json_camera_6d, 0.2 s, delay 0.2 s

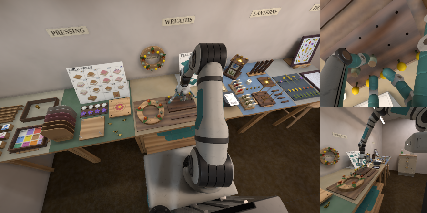R 169 -75 1066, 0 56 83, -23 -81 54, 34, tips 0 -25 147, 111 -36 130, 15 20 146, -14 20 146, -110 -35 132. Base. Camera 942, 0 -56 -83
{"arm": {"position": [0.169, -0.075, 1.066], "rotation": [-0.973, 0.191, -0.132, -0.232, -0.807, 0.544], "gripper": 0.034, "thumb": [0.000, -0.025, 0.147], "index": [0.111, -0.036, 0.130], "middle": [0.015, 0.020, 0.146], "ring": [-0.014, 0.020, 0.146], "little": [-0.110, -0.035, 0.132]}, "base": [0.000, 0.000, 0.000]}

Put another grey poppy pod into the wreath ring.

{"arm": {"position": [0.172, -0.073, 1.075], "rotation": [-0.976, 0.183, -0.119, -0.218, -0.809, 0.546], "gripper": 0.034, "thumb": [0.000, -0.024, 0.147], "index": [0.114, -0.037, 0.128], "middle": [0.015, 0.020, 0.146], "ring": [-0.014, 0.020, 0.146], "little": [-0.113, -0.036, 0.128]}, "base": [0.000, 0.000, 0.000]}
